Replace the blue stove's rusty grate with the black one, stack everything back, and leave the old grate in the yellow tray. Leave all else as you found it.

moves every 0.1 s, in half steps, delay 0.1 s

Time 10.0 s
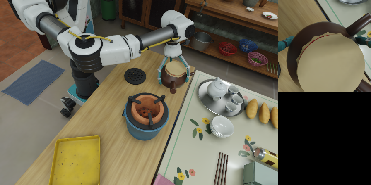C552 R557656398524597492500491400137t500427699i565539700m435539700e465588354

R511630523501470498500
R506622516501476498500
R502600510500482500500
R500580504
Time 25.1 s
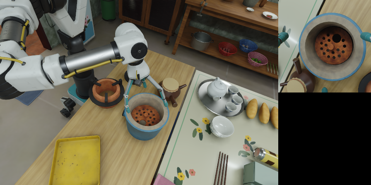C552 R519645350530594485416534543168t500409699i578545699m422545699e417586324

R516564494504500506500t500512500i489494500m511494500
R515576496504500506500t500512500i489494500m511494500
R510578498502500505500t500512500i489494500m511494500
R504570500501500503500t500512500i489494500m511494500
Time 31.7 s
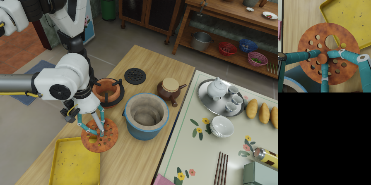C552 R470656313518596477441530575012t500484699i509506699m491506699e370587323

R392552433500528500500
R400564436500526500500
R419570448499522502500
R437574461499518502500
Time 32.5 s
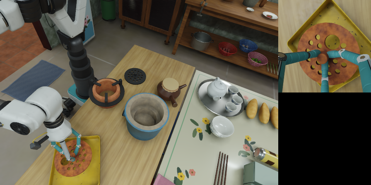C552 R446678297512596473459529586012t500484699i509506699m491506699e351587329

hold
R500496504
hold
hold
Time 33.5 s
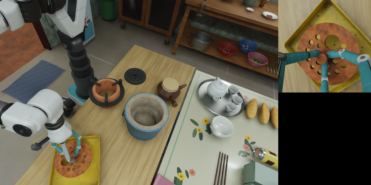C552 R446680297512596473460529587012t500484699i508506699m491506699e351587329

hold
hold
R500510504
R500528504
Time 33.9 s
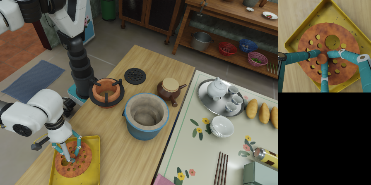C552 R446679297512596473460529587012t500484699i508506699m491506699e351587329

R500550504
R498560504
R498556504
R498546504
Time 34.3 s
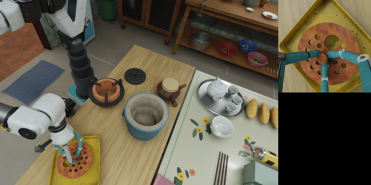C552 R446687297512596473460529587012t500484699i508506699m491506699e353589328

R500532504
R498524504
hold
hold
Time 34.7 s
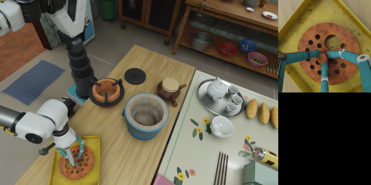C552 R446694297512596473460529587012t500484699i508506699m491506699e355590328

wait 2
R501500503t500506498i493495497m508494497
R501498503t500501500i500500501m500500501
Rt500499500i501501500m499501500
R499492502t500499500i501501500m498501500
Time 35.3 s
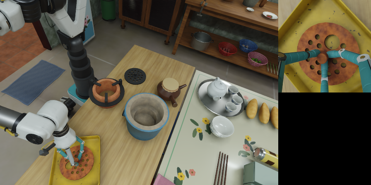C552 R446695297512595473460530587013t500483699i509506699m491505699e355591327

R499474502t500498500i502501500m498501500
R500448504t500498500i503502500m497501500
R506414516500496500500t500492500i511506500m490506500
R511392532500490500500t500491500i512506499m488507499
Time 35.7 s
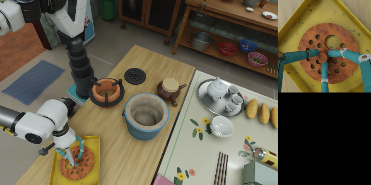C552 R446692297512596473460530587021t500480699i513509700m486508700e354590328

R523390562500484500500t500494500i510505500m491505500
R534400587500478500500t500499500i503501500m497502500
R545416610500474500500t500502500
R549432624500472500500m501499500
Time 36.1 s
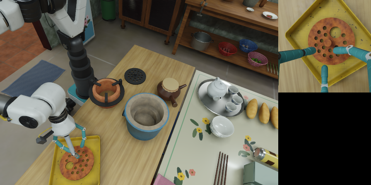C552 R449676304514595474454530584042t500472700i524514699m476514699e352587329

R553444630500468500500
R553452634500466500500e544500481
R555460635500464500500
R557464636500462500500
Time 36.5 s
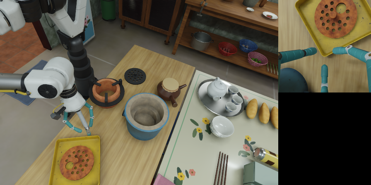C552 R458666324519595476441530575039t500474699i523513699m477513699e357588327

R556470638500460500500
R556474638500460500500
R556478638501460498500e597504482
R556482638501458498500
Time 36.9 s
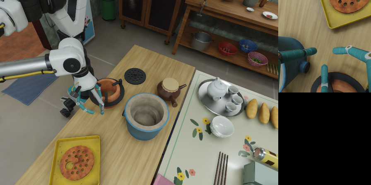C552 R467661346523595481426531560039t500474699i523513699m477513699e371589323

R556486638501458498500
R556490638500458500500
R558494639498458499500
R560496639498458499500
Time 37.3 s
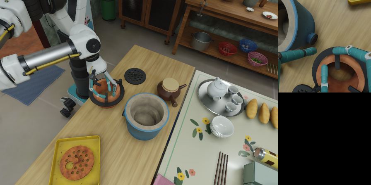C552 R477659369528595486414531541039t500474699i523513699m477513699e391590320

R558500639501458498500e639512525
R558504639501460498500e636512530
R558510639501462498500e636512541
R558514639501462498500
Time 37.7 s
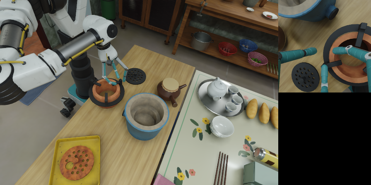C552 R487659391531595493407531520039t500474699i523513699m477513699e415592323

R556522638501464498500
R555528635501466498500
R554540628501470498500
R551548620501474498500e597534571
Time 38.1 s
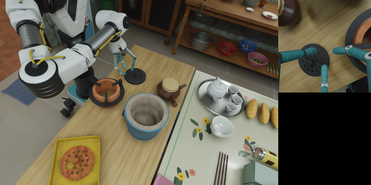C552 R496662413532595499405532501039t500474699i523513699m477513699e438596333

R541558600500478500500
R532562577500482500500
R520558550501488498500
R511550528501492498500
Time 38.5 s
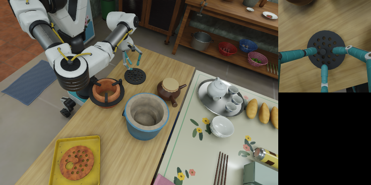C552 R504671431531595503406532488039t500474699i523513699m477513699e453601344

R503532512
hold
hold
hold
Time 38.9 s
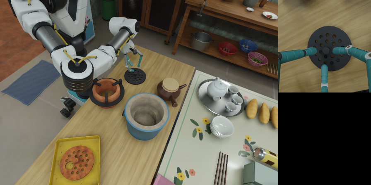C552 R506678434532595505407532485039t500474699i523513699m477513699e455606347

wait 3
R499500502
hold
hold
R506514505499500502500
R511530510
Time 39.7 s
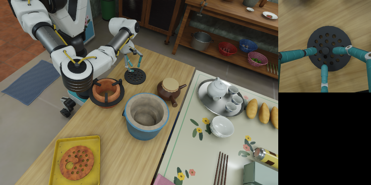C552 R505678434532595505407532485039t500474699i523513699m477513699e454606347

R514552511500500504500
R514566511500500504500
R509568509
R505562507499500502500
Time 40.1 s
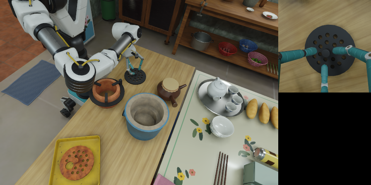C552 R508687435530595505406530485039t500474699i523513699m477513699e455610349

R500550504
R499536502
R499522502
hold
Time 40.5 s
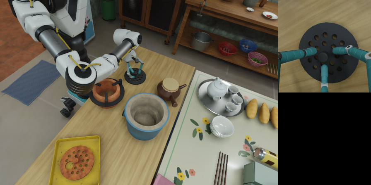C552 R508695436529596505406529485039t500474699i523513699m477513699e455615350

hold
hold
Rt500505500i496498500m504498500
hold
Rt500505500
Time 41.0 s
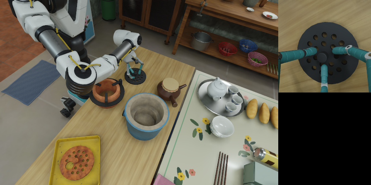C552 R508695436529596505406530485037t500475699i522512699m478512699e455615350

Rt500505500i497499500m504499500
Rt500505500i497499501m504499501
Rt500501500i497499501
Rt500499500i497498501m504498501
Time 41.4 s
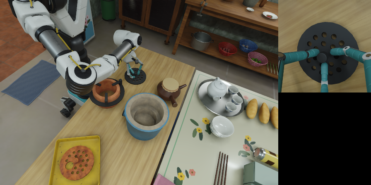C552 R508696436529596505406530485026t500481700i518510699m483510699e455615350

Ri496498500m505497500
Ri495498500m505497500
Ri495498500m505497500
Ri495498500m505497500
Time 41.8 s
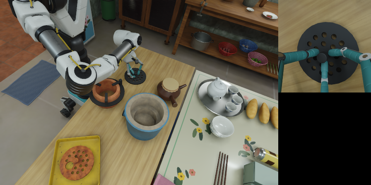C552 R508696436529596505406530485019t500480700i513507700m488507700e454615350

Ri495497500m501500500
Rt500502499i498499499m503499499
Rt500507498i492496497m509496496
Rt500512496i487492494m516491493
Rt500515495i483490492m519489491
R499484502m518489492
R499460502e505474494
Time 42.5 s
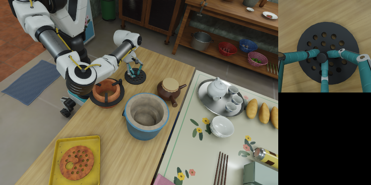C552 R508696436529596505406530485012t500482699i509506699m492505699e454616350

R500426496500502500500t500513496m516489492
R502390487500508500500i484489492m517488492
R502368468500514500500
R508362446500520500500
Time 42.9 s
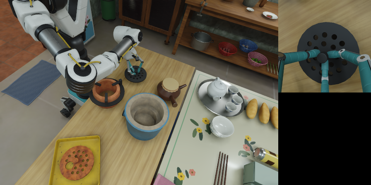C552 R508688435529596504405529486012t500483699i508506699m492506699e455610349

R510372423500522500500
R514386402500526500500
R515402390498528499500
R520414381498530499500e434448444
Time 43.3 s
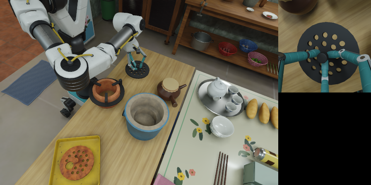C552 R510668423529596501404529497012t500483699i508506699m492505699e451600342

R520426374498530499500e431454449
R521438368500532500500e426462451
R521446364500532500500e429472459
R522454362500532500500e430478462
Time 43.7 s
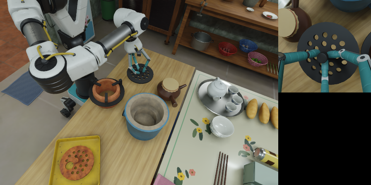C552 R513656403529596496405529513012t500483699i508506699m492505699e440592334

R522462362498530499500e432482465
R523468360498528499500i485488492m516487492e437486470
R523476360498528499500e443490475
R522482362498526499500e451494481
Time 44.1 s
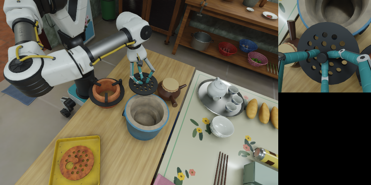C552 R517650379528596491409529529012t500483699i508506699m492505699e430589328

R521490373498522499500e459498485
R518498389498516499500e466502488
R513506413498512499500e475504492
R510514438498508499500e480508495
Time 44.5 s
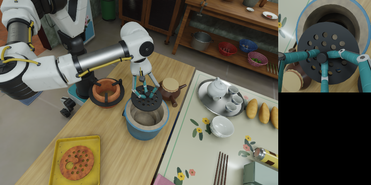C552 R520649357527596488414529541012t500482699i508506699m492505699e423588325

R504512464498506499500e490508497
R501506485e492508498
Re498504499
R499494502
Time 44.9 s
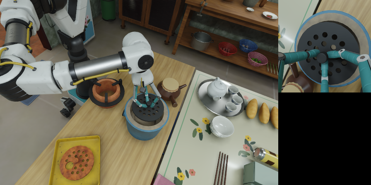C552 R522652348526596486415529544012t500482699i508506699m492505699e421589325

hold
hold
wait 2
Ri486487493
R497490505
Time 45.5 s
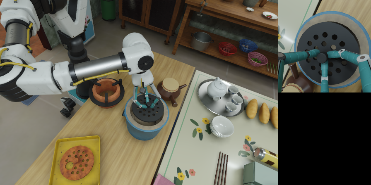C552 R522652348526596486415530544012t500482699i508506699m492505699e421589325

hold
hold
hold
hold
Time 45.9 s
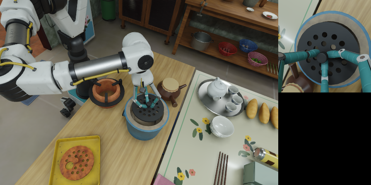C552 R522652348526596486415530544012t500482699i508506699m492505699e421589325

R498510504
R500526504
R498542504
R500550504
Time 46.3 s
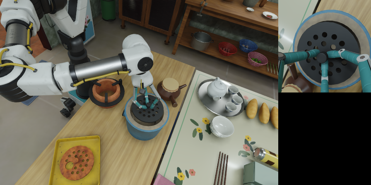C552 R522655348526596486415530544012t500482699i508506699m492505699e421590325

R498564504
R498578504
R498582504
R498574504
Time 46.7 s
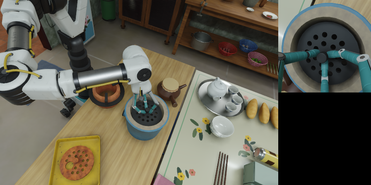C552 R522667348526596486415529544012t500482699i508506699m492505699e420595325

R498556504
R498538504
R498520504
hold
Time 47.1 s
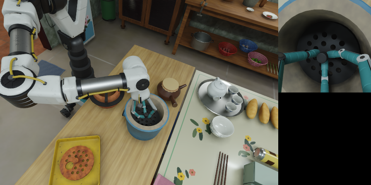C552 R522677348526596486415529544012t500482699i509506699m492505699e420600326

Rm515487493
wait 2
R499500502t500507498i492494497m507494497
Rt500501500i500501500m500501500
R501498503t500499500i501501500m499501500
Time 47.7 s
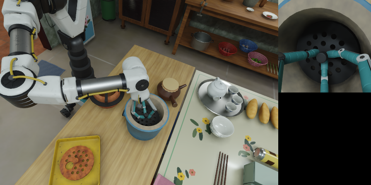C552 R522677349526595486415530544012t500481699i509505699m492504699e420601326

R501494503t500499500i502501500m499501500e498494499
R499474502t500498500i502501500m498501500e499484497
R499448502t500498500i503501500m497502500
R498410504t500492500i511506500m489506500
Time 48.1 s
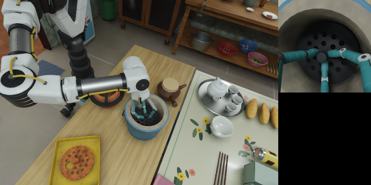C552 R522676348526596486415530544020t500479699i512508700m489507700e420600326

R491388509500498500500t500494500i511506500m488506499
R461394530501492503500t500497500i509505500m491505500
R426416553499486506500t500502500i502501500m497501500
R396444574500482509500t500503500
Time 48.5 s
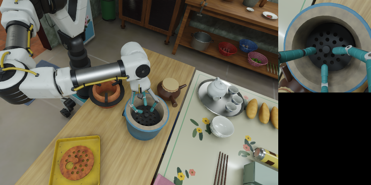C552 R519660351526596487414529543040t500473699i523513699m478513699e419594325

R384460584499478511500
R381474587499474511500m501500500e448484488
R380480589500472513500e451484487
R378486588500470513500
